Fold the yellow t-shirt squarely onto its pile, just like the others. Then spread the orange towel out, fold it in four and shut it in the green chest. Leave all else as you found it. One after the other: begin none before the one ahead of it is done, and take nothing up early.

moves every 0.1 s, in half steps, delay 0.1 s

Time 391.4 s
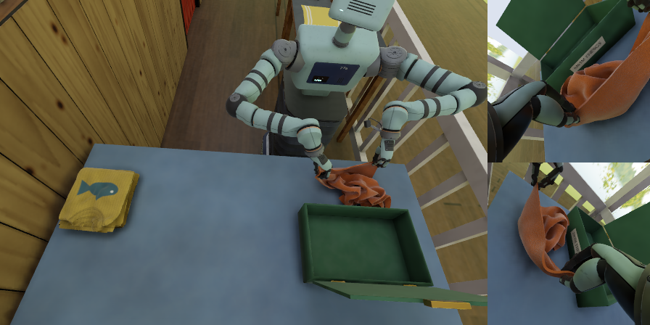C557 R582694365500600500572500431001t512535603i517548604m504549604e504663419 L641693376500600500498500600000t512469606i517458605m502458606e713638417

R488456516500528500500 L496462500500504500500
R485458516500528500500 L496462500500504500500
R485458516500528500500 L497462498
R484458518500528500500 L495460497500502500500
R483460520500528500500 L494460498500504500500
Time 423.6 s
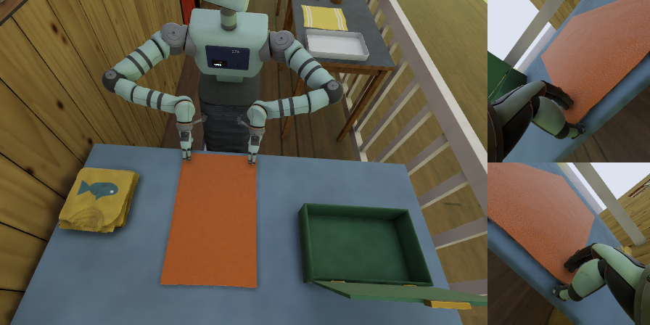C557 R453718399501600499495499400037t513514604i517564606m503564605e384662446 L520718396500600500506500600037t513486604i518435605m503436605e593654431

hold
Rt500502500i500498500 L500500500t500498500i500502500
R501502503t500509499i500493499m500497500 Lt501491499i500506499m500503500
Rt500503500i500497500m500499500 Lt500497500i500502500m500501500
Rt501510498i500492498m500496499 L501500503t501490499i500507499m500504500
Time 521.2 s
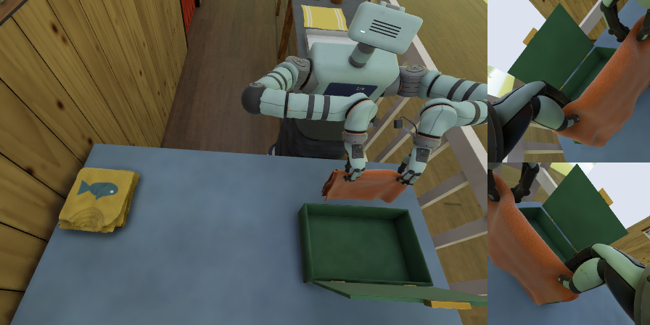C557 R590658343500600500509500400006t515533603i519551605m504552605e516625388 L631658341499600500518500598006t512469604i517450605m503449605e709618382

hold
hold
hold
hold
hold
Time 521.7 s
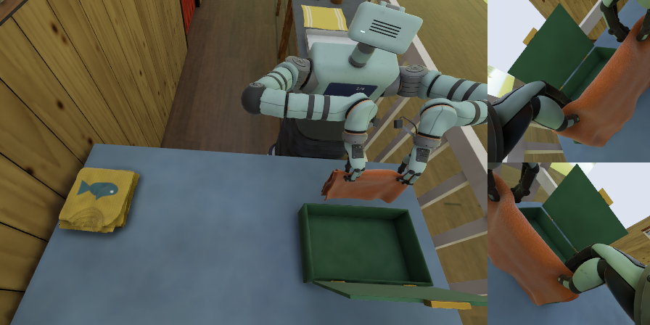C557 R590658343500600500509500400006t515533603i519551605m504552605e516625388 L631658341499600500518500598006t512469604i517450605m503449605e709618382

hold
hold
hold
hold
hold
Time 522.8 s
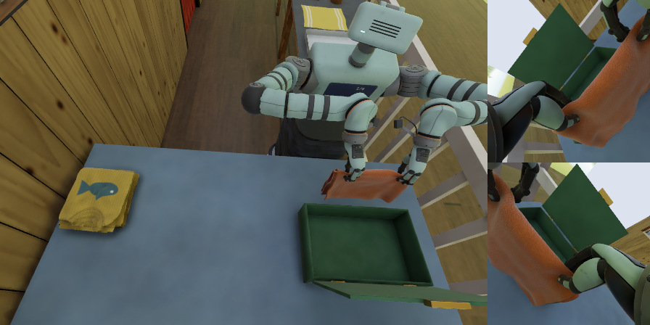C557 R590658343500600500509500400006t515533603i519551605m504552605e516625388 L631658341499600500518500598006t512469604i517450605m503449605e709618382

R501494487 L501494487
R500494481 L503494481
R502492475 L502494475
R501492472 L501494472498502499500
R501494469 L502494471
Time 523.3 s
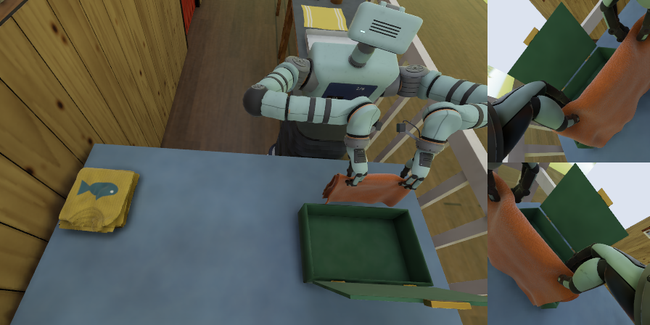C557 R590657339500600500509500400006t515533603i519551605m504552605e518625387 L631657337499600501518499598006t512469604i517450605m503449605e708619381

R501494469 L501494469
R501494472 L501494469
R501496472 L502496471
R501498469 L501498472
R501498469499500502500 L501500472
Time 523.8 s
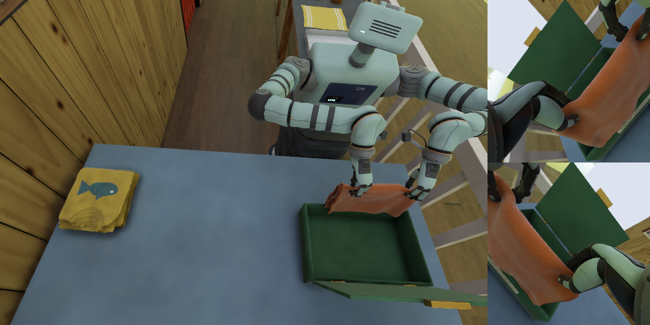C557 R590656329500600501509501400006t515533603i519551605m504552605e522627384 L632656327500600500519500598006t512469604i517450605m503449605e705621379

R500506474502500501500 L501506472500500500500
R501514477503500499500 L501512477503500499500
R501520479503500499500 L500518481504500500500
R500522486503500499500 L501522484504500500500
R501526491504500500500 L499526490504500500500
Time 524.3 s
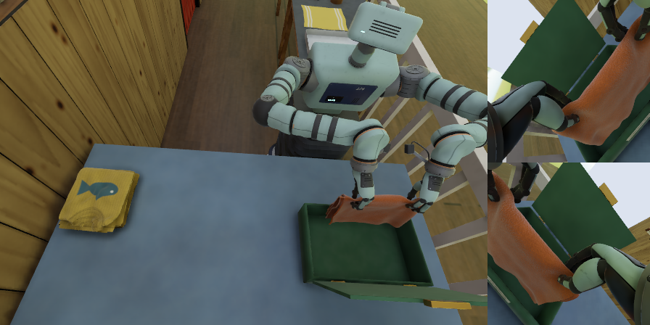C557 R591660321500600503509503400006t515533603i519551605m504552605e525631381 L632660319500600503519497598006t512469604i517450605m503449605e702624376

R500526496504500500500 L499528497504500500500
R498528499503500499500 L500528500503500499500
R499530502503500499500 L502528501503500499500
R500530504503500499500 L501530503503500499500
R500530504503500499500 L501530503503500499500
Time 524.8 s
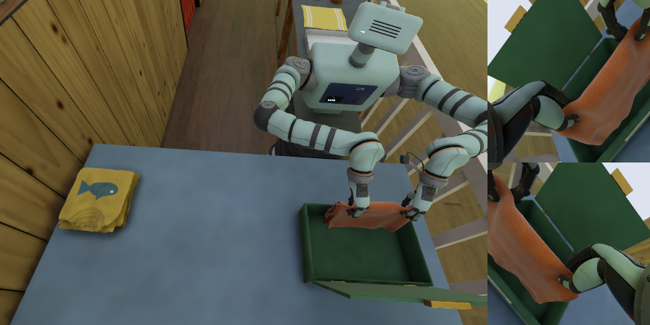C557 R591668320500600507509507401006t515533603i519551605m504552605e526635380 L632668317500600507519493598006t512469604i517450605m503449605e702629375

R501528503503500499500 L501530503503500499500
R501528503503500499500 L500528504502500501500
R500524504 L500524504502500501500
R500520504 L501520503
R500516504502500501500 L500514504
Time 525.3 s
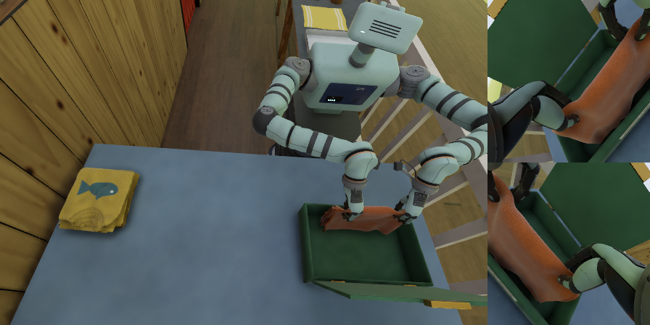C557 R591677320500600509509509401006t515533603i519551605m504551605e526640379 L632677318500600510519490598006t512469604i517450605m503449605e702633374

R500510504 L500510504
hold
hold
hold
hold
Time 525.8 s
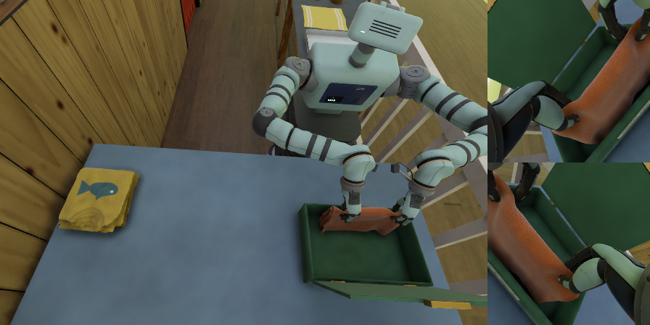C557 R591680320500599510509510401006t515533603i519551605m504551605e526641379 L632680318500600510519490598006t512469604i517450605m503449605e702635373

hold
hold
hold
hold
hold
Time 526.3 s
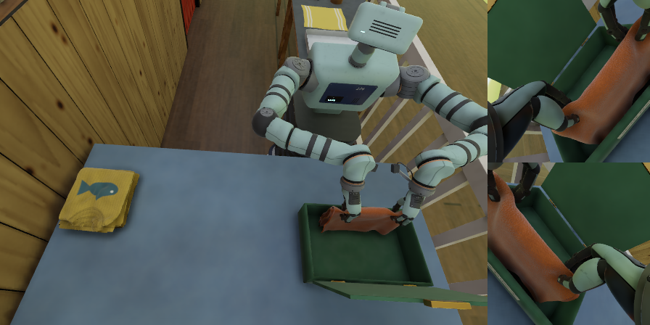C557 R591680320500599510509510401006t515533603i519551605m504551605e526641379 L632680318500600510519490598006t512469604i517450605m503449605e702635373

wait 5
R500496504503500499500 L501496506504500500500
R499498509506500499500 L501496510507500500500
R499498513508500498500 L499498513508500498500
R499498516511500498500 L499498516511500498500
R499500516516500498500t500517493 L501500517516500498500
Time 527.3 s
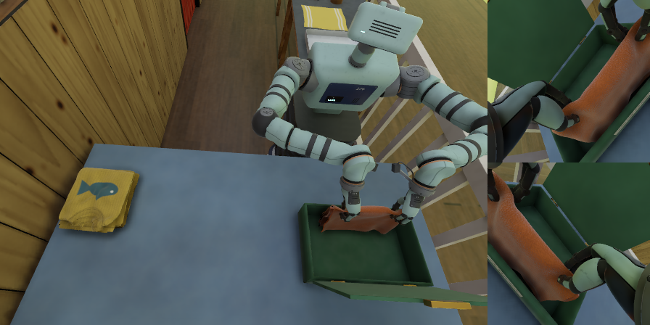C557 R591680322500599514509514401006t515533603i519551605m504551605e525641379 L632680319501599514519486597006t512469604i517451605m503449605e702634373

R499502516516500498500 L499502516517500499500
R500508512513500499500i498486495 L500508512514500500500
R498514506510500499500 L500512507510500499500
R498516499507500500500m500493498 L501516498506498499500
R499516490i500486494 L499518490
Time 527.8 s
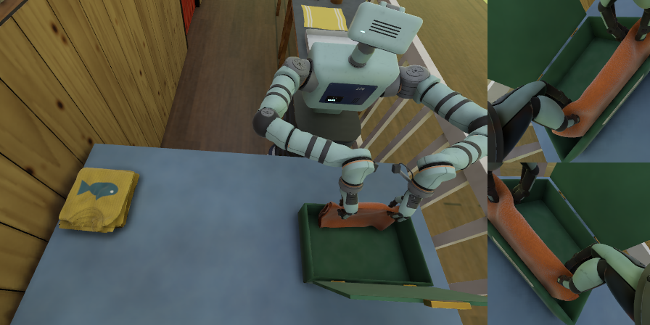C557 R591682325502597526509525404006t515532603i518550605m504551604e526641379 L632682323501596526519474595006t512469604i517451605m503450604e700634373

R498518484 L500518486500500500500
R498516484t501519492i500486494 L501516484
R499514483 L500514481
R499512483497498501500 L500512481
R499512480 L499512483497500501500
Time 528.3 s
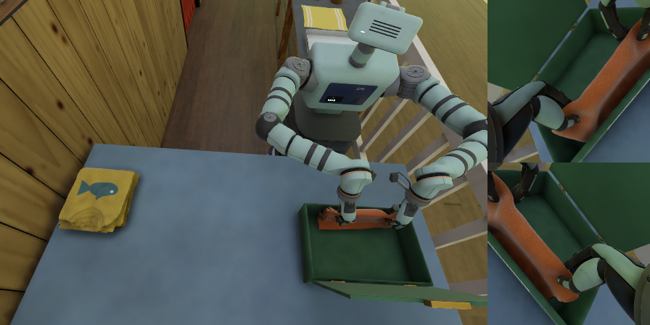C557 R590688320502596528509528404006t515532604i518549605m503550605e529645378 L632688318502596528519472594006t512469604i517451605m503450604e697638371

R499510480496500500500 L499510483494500501500
R499510480494500501500 L500508478494500501500
R499508480494500501500 L499510480496500500500
R499508480494500498500 L499510480494500498500
R497510482494500498500 L500510481493500500500
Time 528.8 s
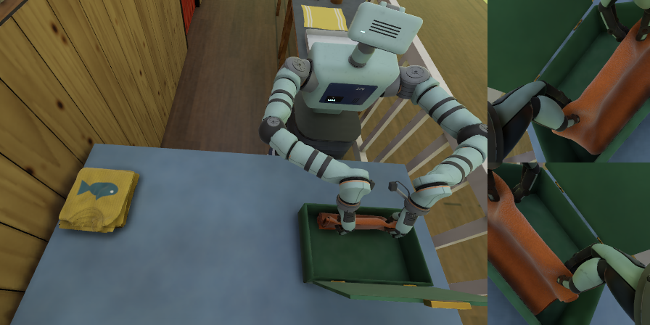C557 R590692314501597525509524403006t515532604i518550605m503550605e532648377 L631692312501597525519475595006t512469604i517451605m503450604e694642370

R497510482494500501500 L500510481494500501500
R499510480494500501500 L500510481494500501500
R500510481494500501500 L500510481494500501500
R497510482493500500500 L499510480494500498500i500514495
R497510482 L497510482494500498500
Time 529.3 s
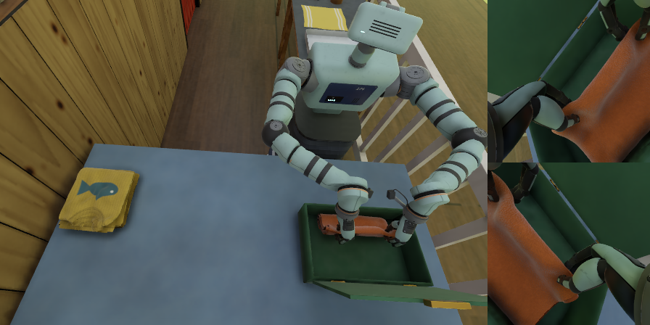C557 R590695308501598520509520402005t515532603i518550605m503550605e535651376 L631695306501598520519480596006t512469604i517451605m503450605e692645369

R499512483494500498500 L499510483494500501500
R500512481493502500500 L499512483494500501500
R500510481493502500500i498485494 L500512481493500500500
R499510483493500500500 L500512481493500500500
R497512482493500500500 L499512483493500500500
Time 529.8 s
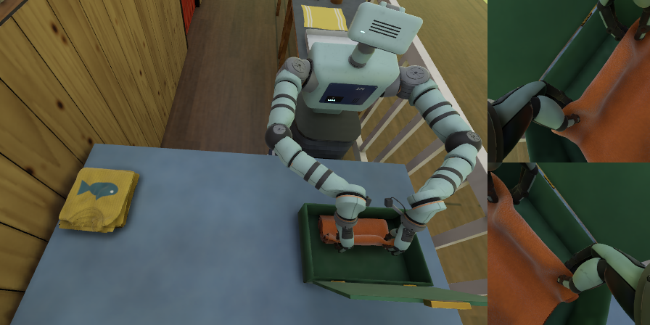C557 R589699301501599515509515401005t515532603i518550605m503551605e538654375 L631700300501599515519485597006t513469604i518451605m503450605e688648368

R497512482493500500500 L499510483493500500500
R499510483493500500500 L499510483493500500500
R499510483492500502500 L500510481492500502500m500507497
R497512482492500502500 L499512483492500502500
R497512482493500500500 L499512483491500499500t502480492
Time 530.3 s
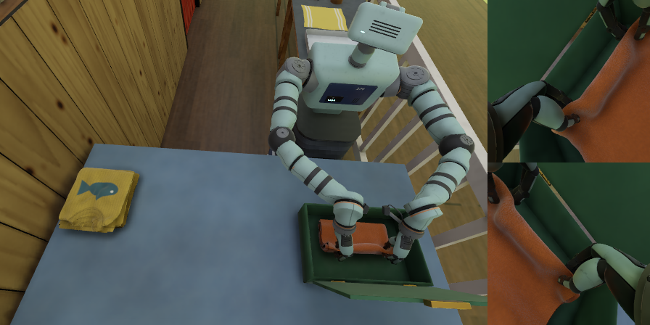C557 R589704295501600508509508401005t514533603i516550605m503551606e541656374 L630704293501600509519491598006t513469604i518451605m503449605e685652368

R498510484493500500500 L499512483491500499500
R497508486493500500500 L500510486493500500500
R500508488493500500500 L500506488493500500500
R500506493493500500500m501492496 L501504491494500501500
R498502496 L500502496
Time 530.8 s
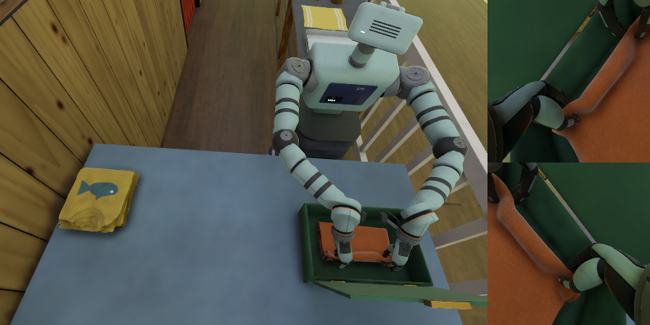C557 R589707290501600502509502400005t514533603i516551606m503551606e544659374 L630707288501600502519497598006t513469604i518450606m503449605e682655367

L500498500497498501500
R499496502
hold
hold
hold
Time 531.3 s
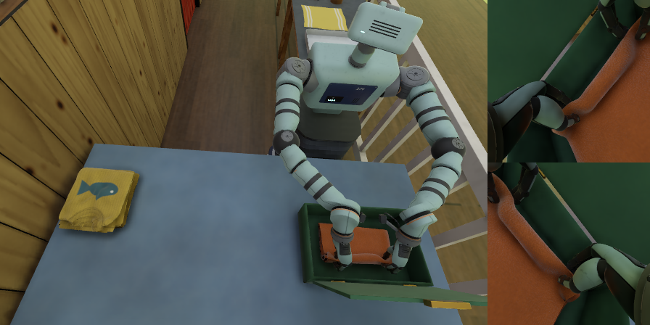C557 R589708289501600501509501400005t514533603i516551606m504551606e545659374 L630708287500600501518499598006t513469604i518450606m503449605e682655367

hold
hold
R501496506 L502496504
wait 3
R497498505497500501500t501516494i501486495m500493497 L500498504498502499500t502482493i499513495
R496498507t500507497i501492497m500497498 L498498506t501491497i499507497m501504499
R496496507499502502500t499493500i501503499m500504499 L498496506t500505500i499496499m500496500
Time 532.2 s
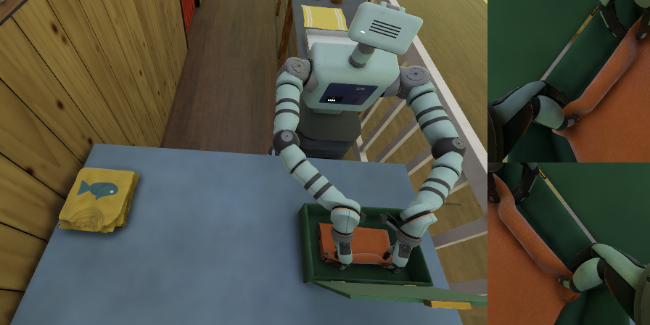C557 R589708289501600500509500400005t514533603i516551606m504551606e544659374 L630708287500600501519499598006t513469604i518450606m503449605e682655367

R498494506t498494501i500501499m500501499 L500494507i499498500m500499500
R501494506500500500500t498487502i500507500m500507500 Lt500510501i499492500m500493500
R501494506t498491501i500504500m500503500 L501494506t500506501i500496500m500497500
R500494504t499488500i500509500m500508500 Lt500510500i500491499m500493500
R500494504i500507500m500507500 L500492504t500508500i500493500m500493500
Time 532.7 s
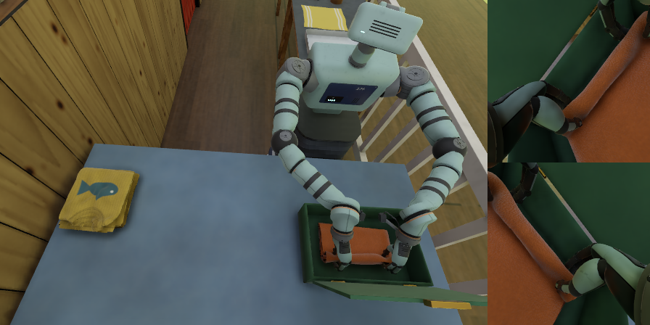C557 R589708290500600500508500400022t513522605i518556605m503556605e543659374 L630708288501600500519500598021t513477605i518443605m503444605e683655367

Rt500495500 Lt500506500
L500496504499500502500
hold
hold
L501496503
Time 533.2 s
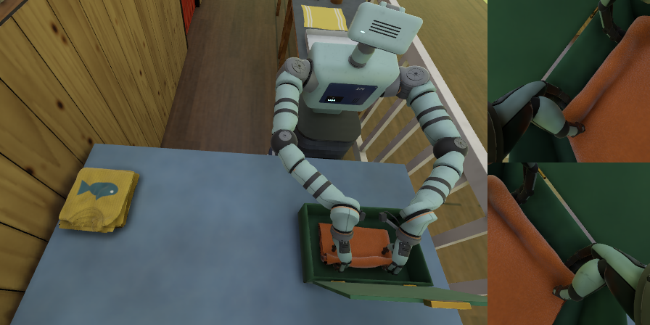C557 R588708290500600500508500400036t512515605i518563605m503563605e543659374 L630708288500600500519500598035t513485605i518437605m503437606e683655368

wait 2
R501492503 L499492502
R502486501 L499488502
R500480500 L500480500
R500474500 L500474500
R499468502 L499468502
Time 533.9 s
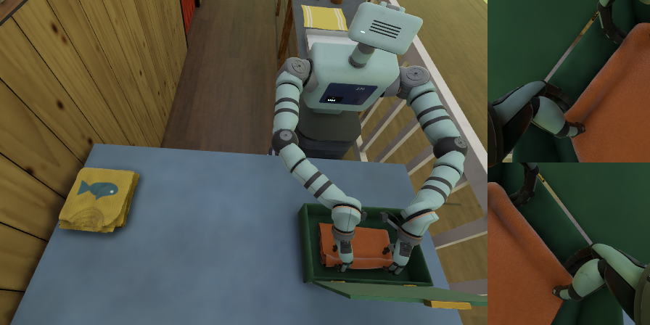C557 R589706289500600500509500400036t512515605i518563605m503563605e543658374 L630706287500600500519500598035t513485605i518437605m503437606e683654367

R500462504 L501462503
R501460506 L501460506
R500460507 L500460507
R499460509 L502460508
R500460512 L501462510e498478499
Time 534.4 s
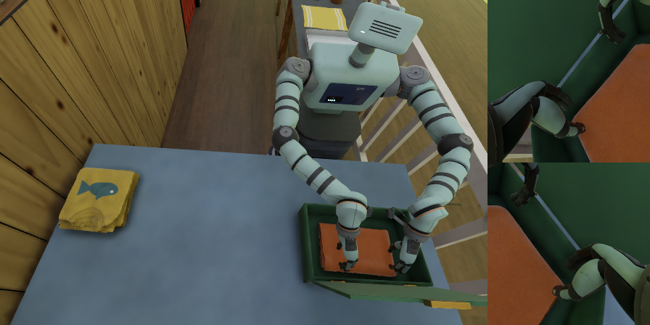C557 R589696290500600500508500400036t512515605i518563605m503563605e543654374 L630696287500600500519500598035t513485605i518437605m503437606e684650367

R500462514503498499500 L501462513503500499500
R499462516 L502460516
R498464518503500499500 L503464518503500499500
R497466519 L503464521503500499500
R498466522504500500500 L505466522504500500500
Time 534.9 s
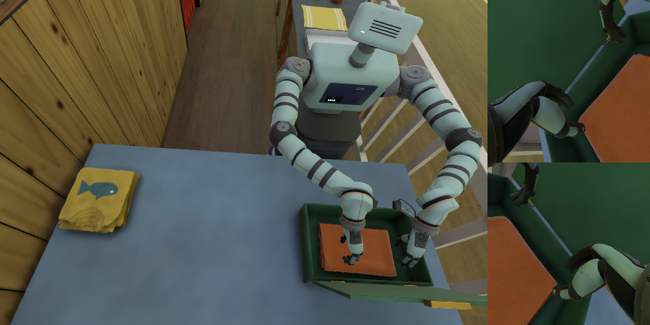C557 R589687293500600501509501400036t512515605i518563605m503563605e540649374 L630687290500600501519499598035t513485605i518437605m503437606e686643368

R498466522 L505466522504500500500
R498468525506500499500 L504466524506500499500
R497468527506500499500 L505470525506500499500
R497472524504500500500 L504474524504500500500
R498478522504500500500 L505476522504500500500
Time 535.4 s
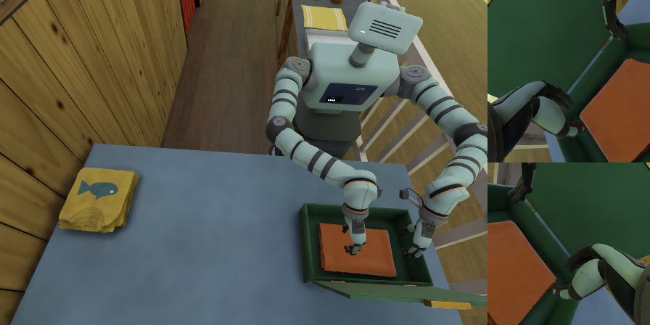C557 R588679299501600505509505401036t512515605i518563605m503563605e536645375 L632679296501600506519494598035t513485605i518437605m503437606e690639369

R498482518504500500500 L505482518
R499486513504500500500 L503486514503500499500
R499490509 L501490510503500499500
hold
hold
